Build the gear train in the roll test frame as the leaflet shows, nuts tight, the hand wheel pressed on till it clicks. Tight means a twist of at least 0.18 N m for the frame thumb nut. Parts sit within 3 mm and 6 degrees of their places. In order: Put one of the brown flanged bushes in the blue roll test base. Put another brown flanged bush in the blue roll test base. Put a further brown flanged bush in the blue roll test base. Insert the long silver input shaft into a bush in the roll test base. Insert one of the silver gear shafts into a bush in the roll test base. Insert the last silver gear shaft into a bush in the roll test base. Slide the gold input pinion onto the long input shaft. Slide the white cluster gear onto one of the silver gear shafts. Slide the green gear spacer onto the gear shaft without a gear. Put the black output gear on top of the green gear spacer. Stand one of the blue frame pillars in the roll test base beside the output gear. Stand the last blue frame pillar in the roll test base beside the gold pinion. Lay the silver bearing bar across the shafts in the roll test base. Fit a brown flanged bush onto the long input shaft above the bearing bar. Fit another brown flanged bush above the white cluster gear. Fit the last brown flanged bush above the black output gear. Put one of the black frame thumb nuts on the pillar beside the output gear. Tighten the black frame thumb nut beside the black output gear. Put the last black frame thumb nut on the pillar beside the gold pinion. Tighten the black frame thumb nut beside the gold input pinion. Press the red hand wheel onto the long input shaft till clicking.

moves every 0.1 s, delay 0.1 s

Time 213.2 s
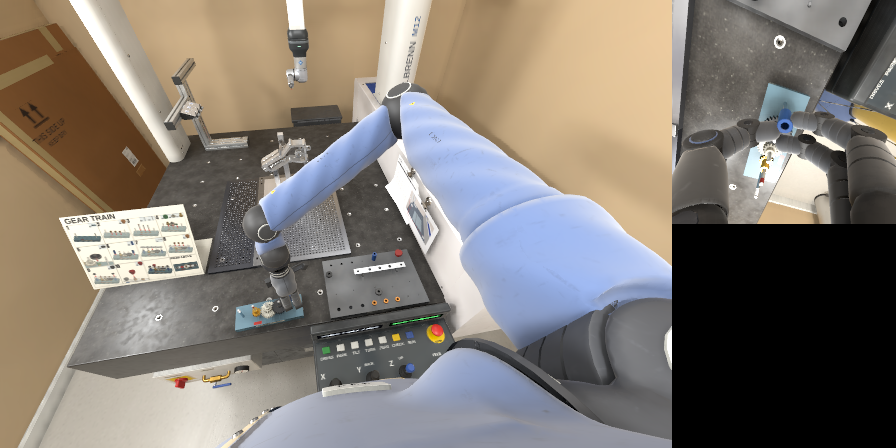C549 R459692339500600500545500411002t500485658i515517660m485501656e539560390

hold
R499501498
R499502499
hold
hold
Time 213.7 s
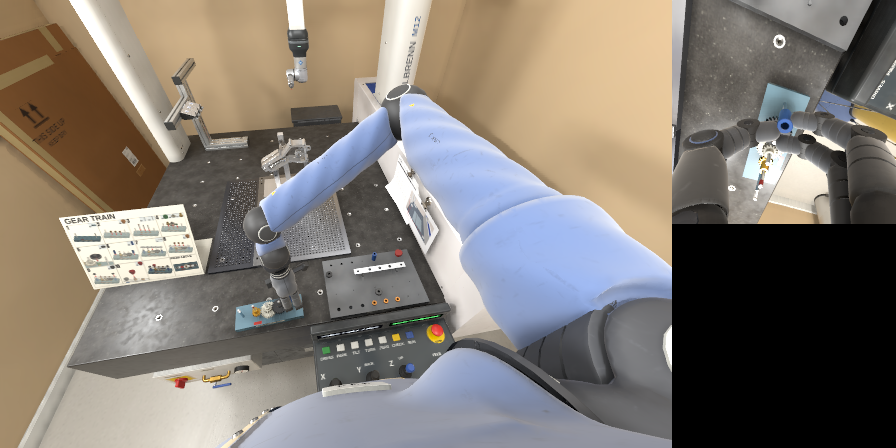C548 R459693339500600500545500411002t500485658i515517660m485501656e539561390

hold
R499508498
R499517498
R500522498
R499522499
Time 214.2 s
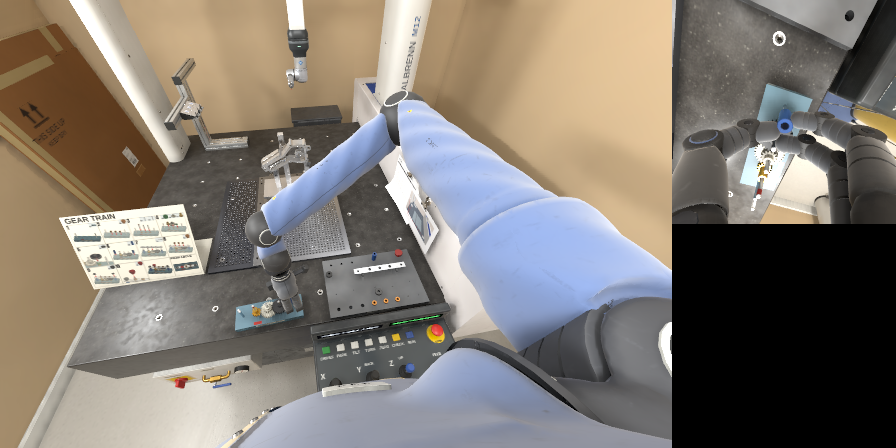C548 R459699339500600500545500411002t500485658i515517660m485501656e539564390

R499521499t500507496i500489495
R500517499t500505497i500491496
R500509499t500502499i500497499
Rt500499500i500501500m500501500
Rt500498500i500502500m500503500
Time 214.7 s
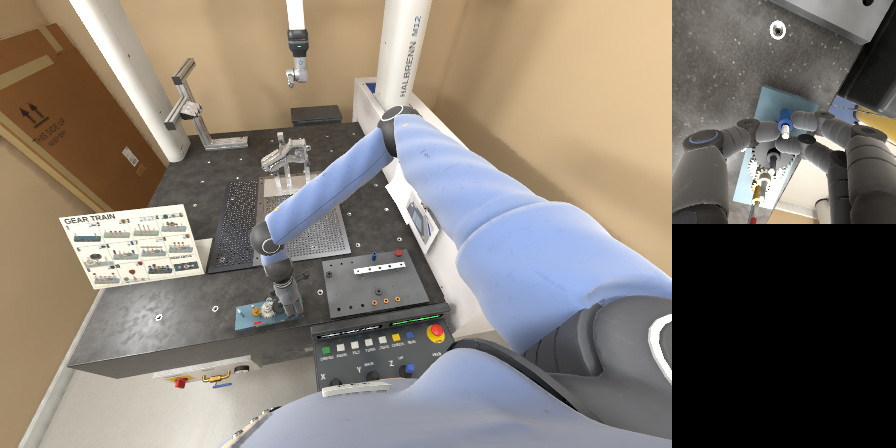C548 R459707338500600500545500411002t500484659i515517661m485501656e538571389

Rt500496500i500503500m500504501
Rt500495500i500504500m500505501
Rt500491500i500508499m500514501
Rt500494500i500504499m500516502
Rt500498500i500500499m500519503
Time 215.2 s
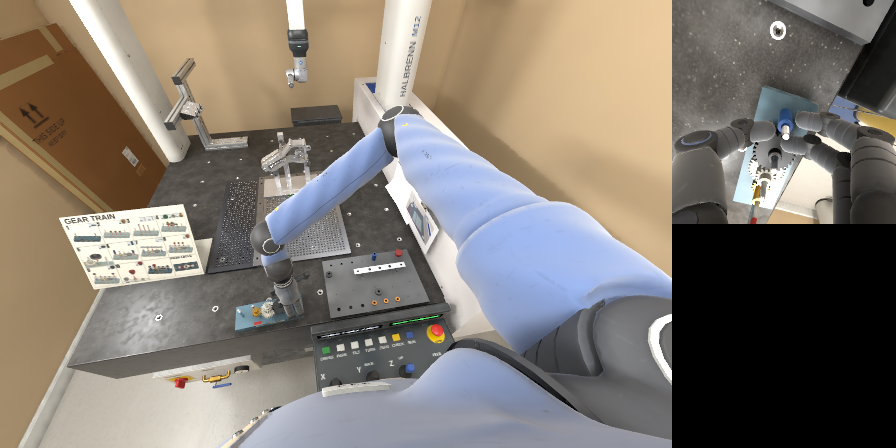C549 R459707339500600500545500411018t500476659i515524660m485510657e538571389

Ri500498500m500512503
Rm500506502
Rm500501501
Rm500499500
Rm500498500
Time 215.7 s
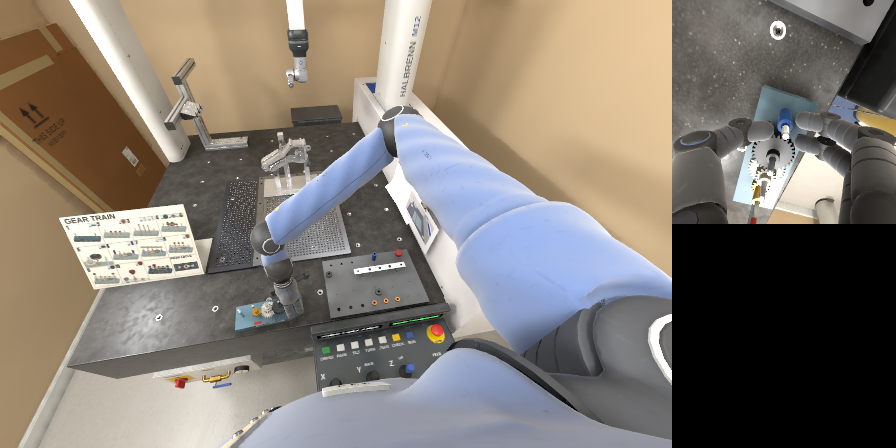C548 R459707339500600500545500411025t500476659i515523660m485524660e538571389

hold
hold
R501486499e503488502
R504473502e507478503
R515468510500502500500e525474505
R529473517500503500500e543477505
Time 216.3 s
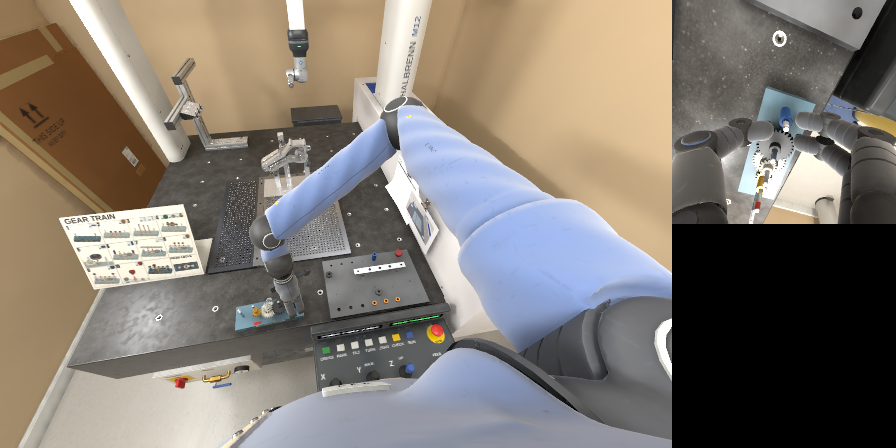C549 R460700340500600501545501411024t500476659i515523660m485523660e540567390

R540483525500504500500e555482503
R544493528500504500500e557490499
R544498528500505499500e558493498
R544499528500505499500e557493495
R543498528500504499500e558492493
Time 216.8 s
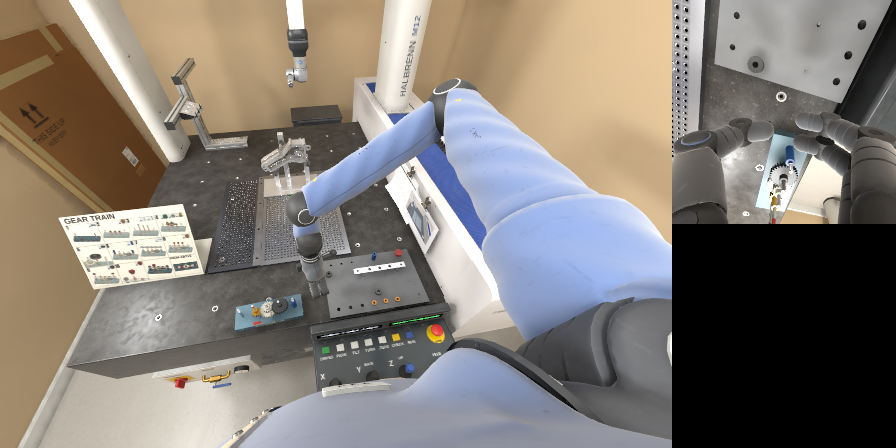C549 R482694353500600500538501407024t500476659i515523660m485523660e565558390

R543498528500504500500e557493489
R545498529500505500500e557491487
R546498529500505500500
R544498528500504500500
R544498528501504499500
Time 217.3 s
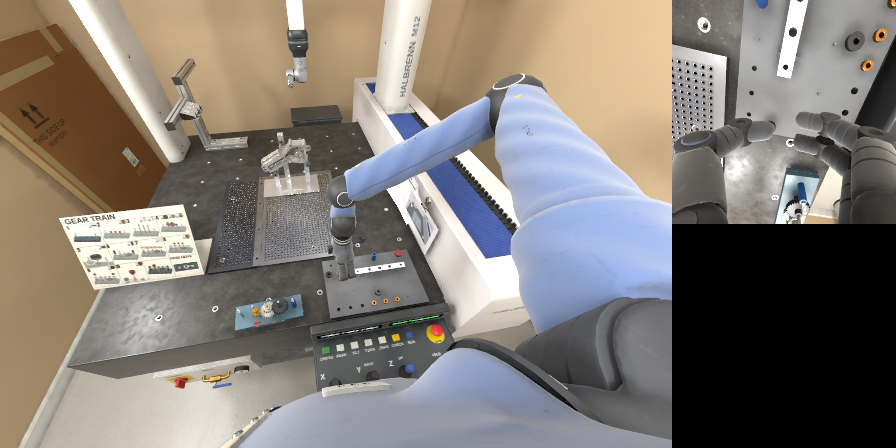C549 R506694369499600500530500405024t500476659i515523660m485523660e595554384

R544498528501504499500e545494482
R543498528500505500500e543492481
R541498527500505500500e539494481
R537500524501505499500
R529508518
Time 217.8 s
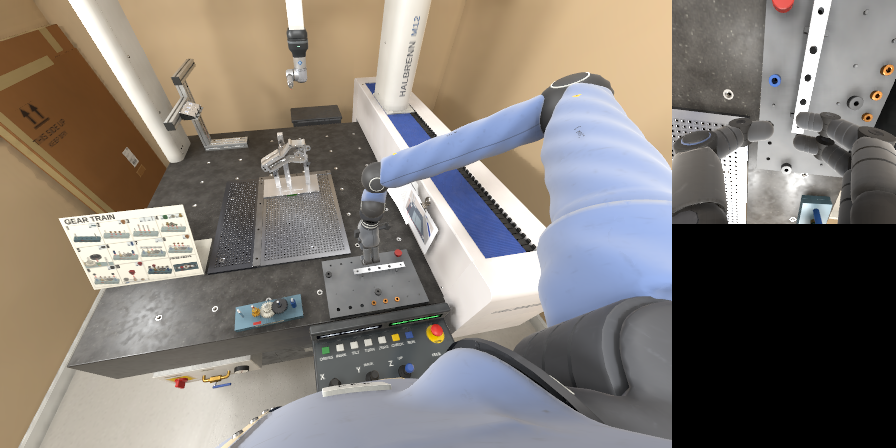C549 R529694384500600500522500402024t500476659i515523660m485523660e618550374

R520516512
R510518506500500500500
R503515502
R500508499
R499502499
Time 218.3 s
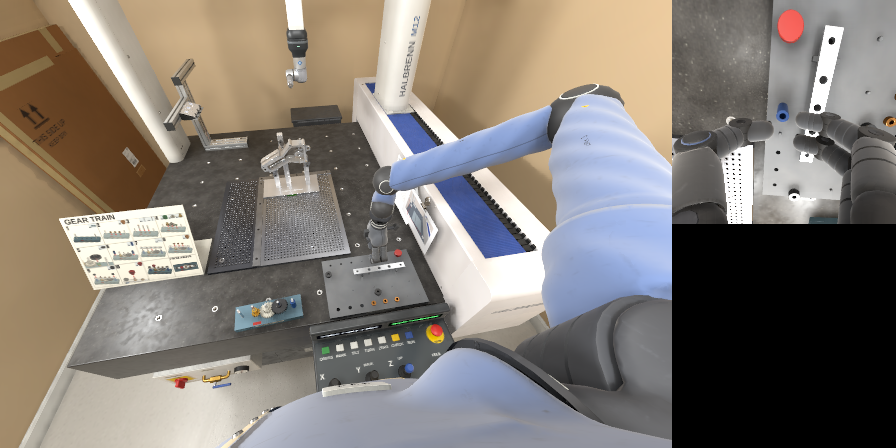C549 R537702389500600500520500402024t500476659i515523660m485523660e624554371

hold
hold
hold
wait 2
R499506499
R499513500
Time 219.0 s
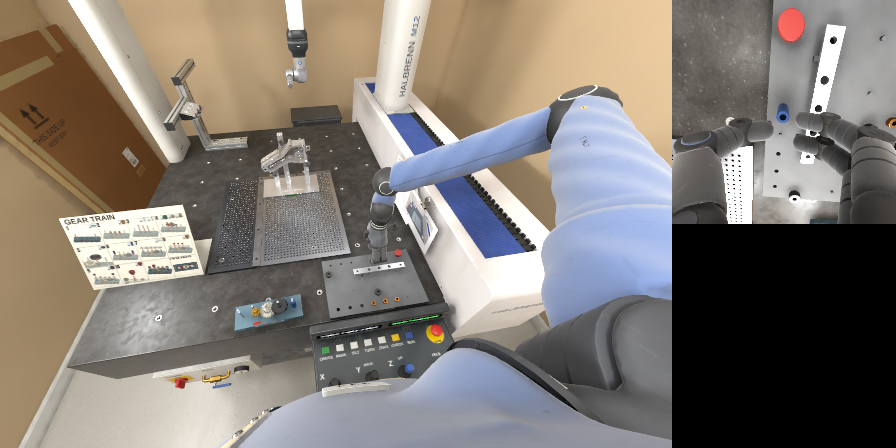C549 R537703389500600500520500402024t500476659i515523660m485523660e624555371

R499515499e500517499
R499513499e505520496
R500507499e505515496
R499501499
hold
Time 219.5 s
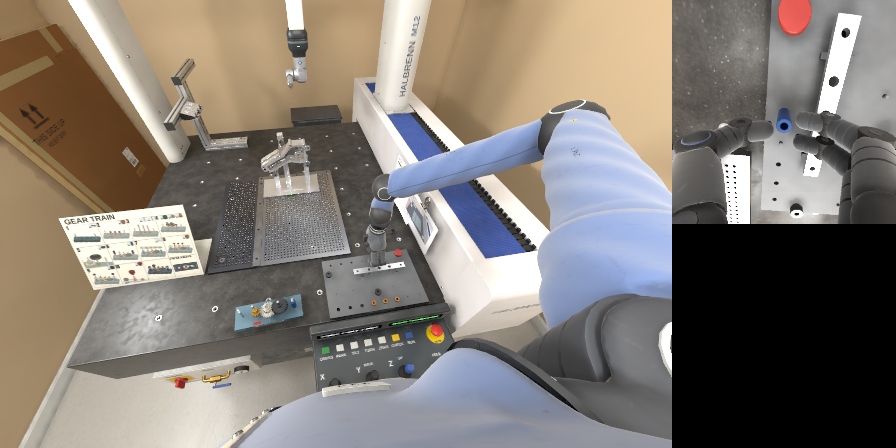C549 R537709389500600500520500402024t500476659i515523660m485523660e623562371

Rt500504500i500496500m500496500
Rt500505500i500495500m500495500
Ri500495500m500495500
Rt500503500i500495500m500495500
Rt500503500i500495500m500495500
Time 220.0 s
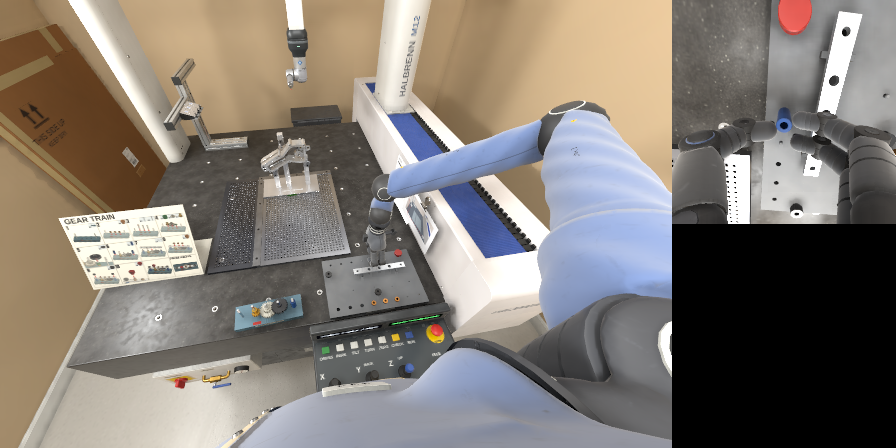C549 R537709389500600500520500402016t500480659i515518660m485518660e623562371

Rt500503500i500495500m500495500
Rt500498500i500501500m500495500
Ri500501499m500495500
Rm500495500
Rt500502499i500499499m500500499
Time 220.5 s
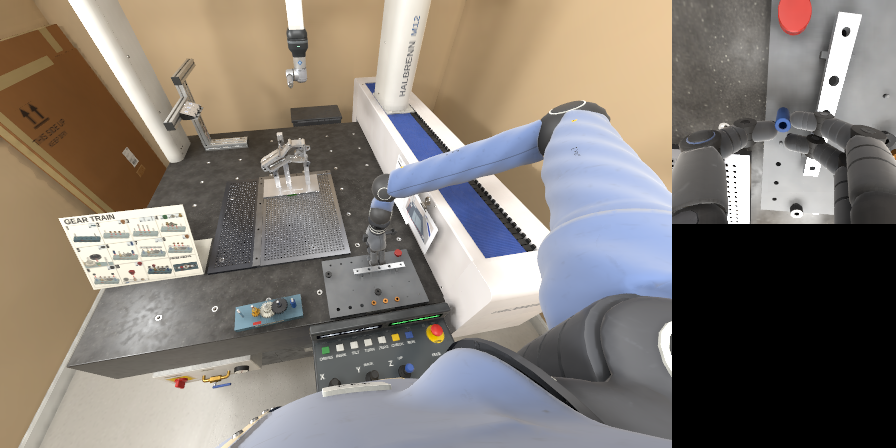C549 R537709389500600500520500402011t500480659i515516660m485511660e623562371

Rt500505498i500496499m500499499
Rt500505500i500497500m500498500
Rt500502500i500499500m500499500
Rt500504498i500497498m500498499
Rt500507495i500494496m500496497
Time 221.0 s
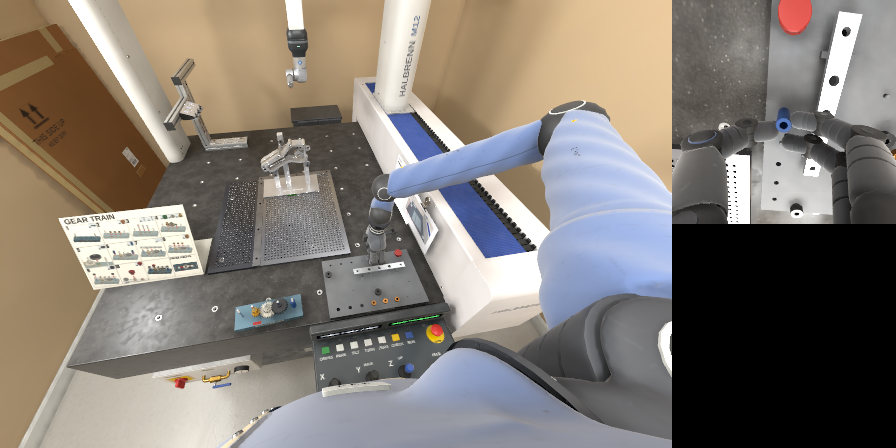C549 R537709389500600500520500402007t500483659i515516660m485508660e623562371

Ri500493496m500495497
Rt500508496i500492497m500495498
hold
Rt500508496
Rt500508496i500490497m500499500
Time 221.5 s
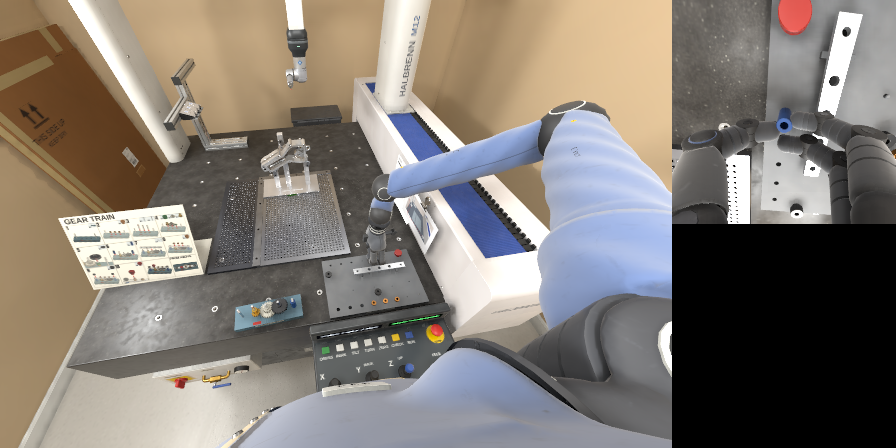C549 R537709389500600500520500402003t500484658i515516660m485503656e623562371

hold
R500496498
R500486498
R497474497
R485467492t500509495i500489495m500498500
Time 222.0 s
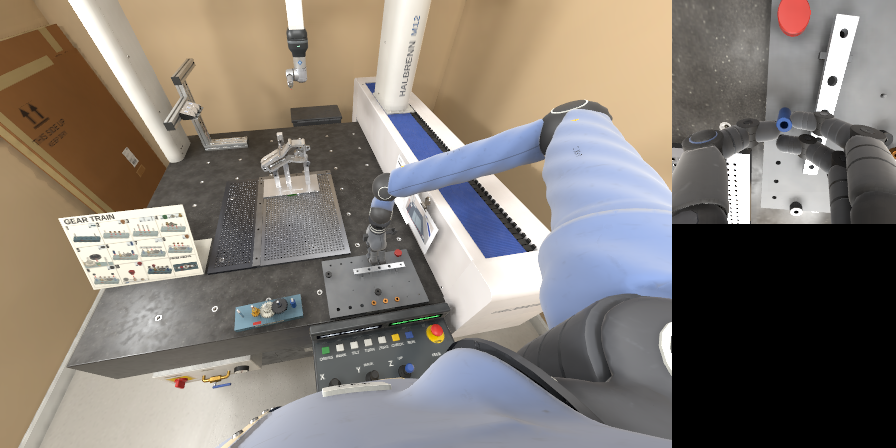C549 R537707389500600500520500402002t500484659i515516661m485502656e624561370

R471468485
R459479479e471493517
R452489477e461497521
R451493476
R451494475
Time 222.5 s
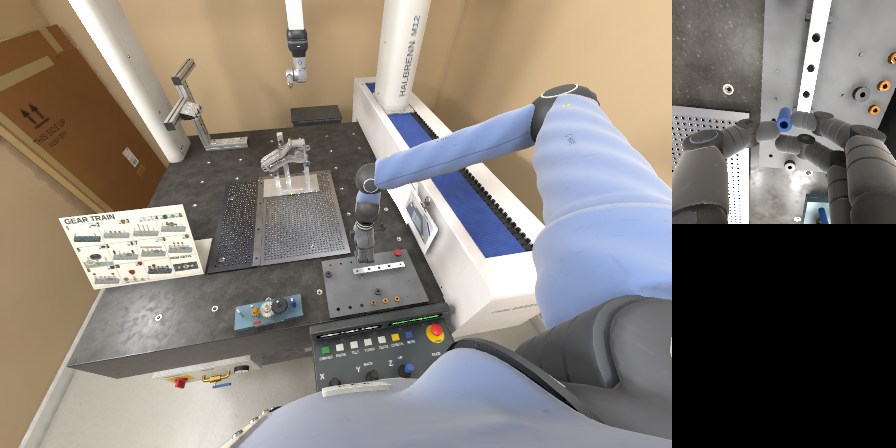C548 R521695382500600501520501402001t500484659i515516661m485500656e614556377

R452494474
R452493474e454504516
R451493474e453503515
R451493475e451503513
R451493475e451503511
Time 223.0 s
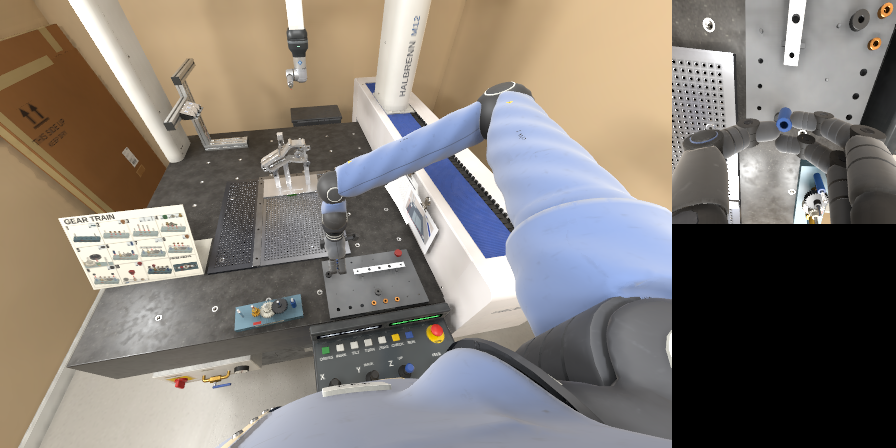C549 R495692369500600501520501402001t500484659i515516661m485500656e589558386

R451493475e451503509
R451493474e450504507
R451493474e449504505
R451494475e447505502
R452493476e449504500
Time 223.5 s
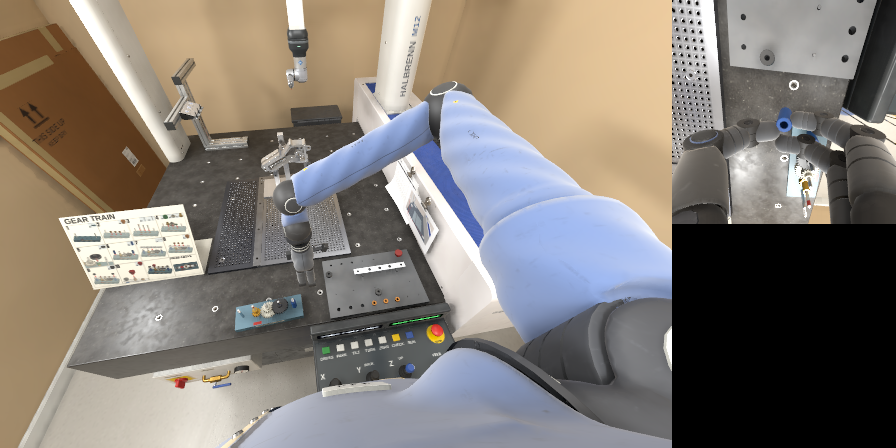C549 R470689356500600500520500402001t500484659i515516661m485500656e560559391

R452493475e449503498
R452493475e450503496
R451494475e450503494
R451494475e444492491
R452493475e443482489
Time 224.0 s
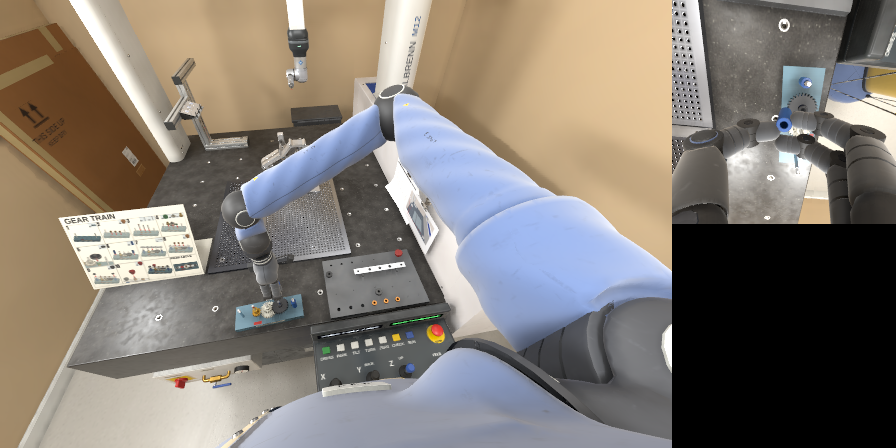C549 R444686344500600500520500402001t500484659i515516661m485500656e531561389

R452493476e447487487
R456495477e456497487
R460497479
R469505484
R477514488
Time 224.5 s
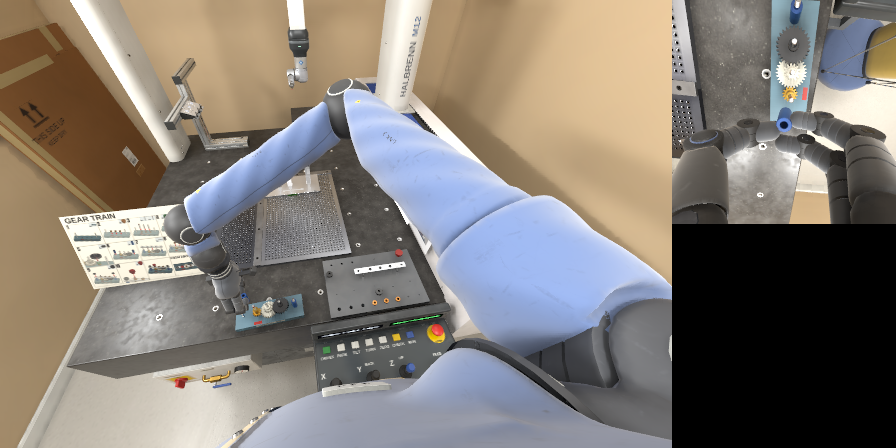C548 R420683333500600500520500402001t500484659i515516661m485500657e504556383

R487517493
R495515497
R499509499
hold
R500499498
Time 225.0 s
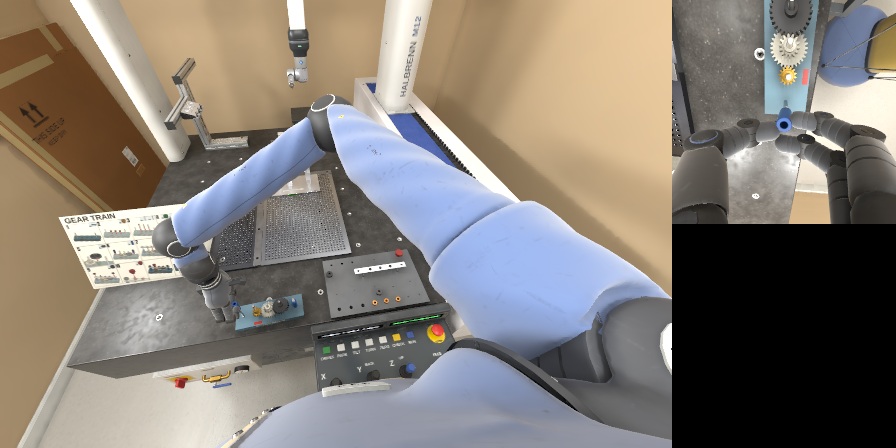C548 R414691330500600500520500402001t500484659i515516661m485500657e497562379

hold
hold
hold
hold
R500499498502500500500
R500499497504500500500
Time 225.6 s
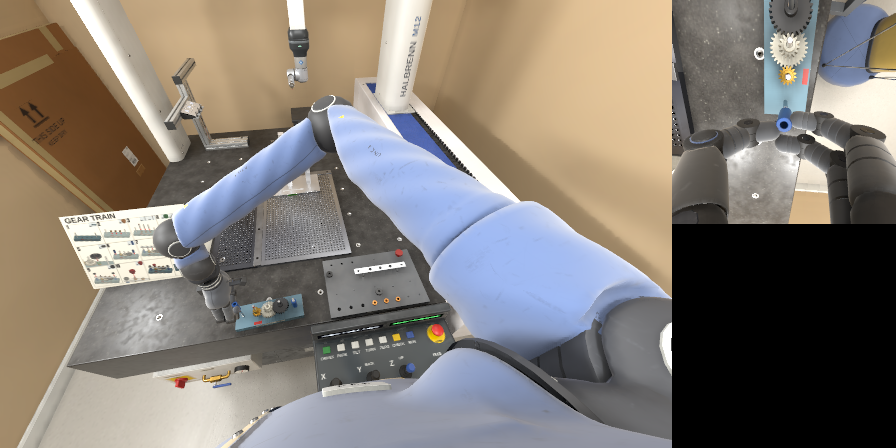C548 R414691330500600500520500402001t500484659i515516661m485500657e497562379

R500499497505500500500
R500500498
hold
R500501499
hold
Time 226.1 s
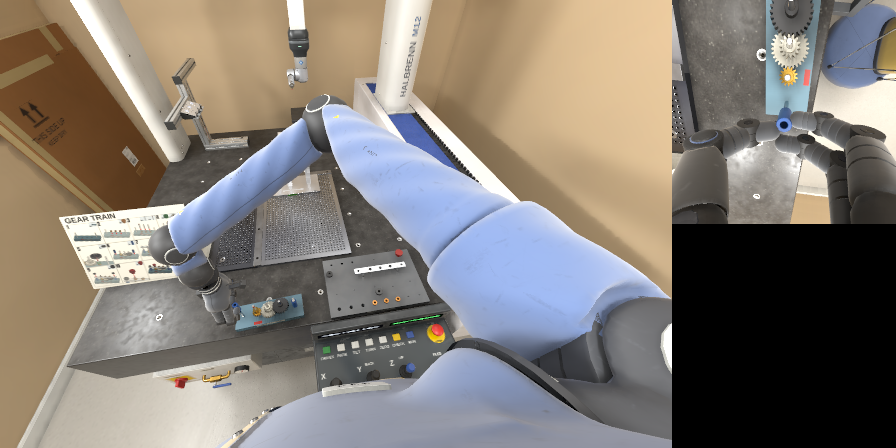C548 R414691329500600505520505402001t500484659i515516661m485500656e495561378

R500500499
R500500499
hold
R500500498
R500501499
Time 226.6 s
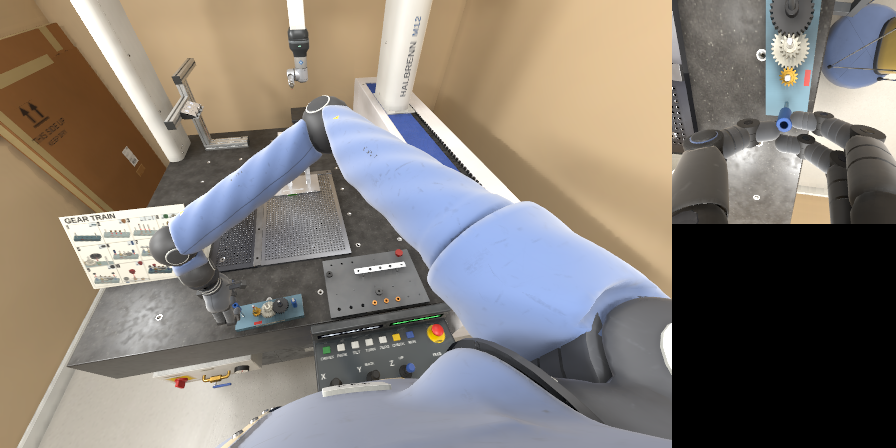C548 R414692329500600505520505402001t500484659i515516661m485500656e495562378

R499501499
R499502499
hold
R500501499
hold
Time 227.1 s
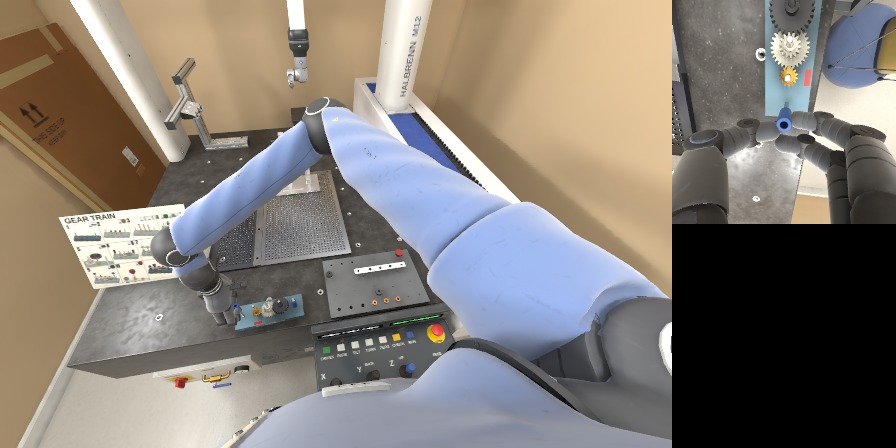C548 R414693329500600505520505402001t500484659i515516661m485500656e494563378

hold
hold
R500507498
R499516498
R499522499
R499522499e498514497
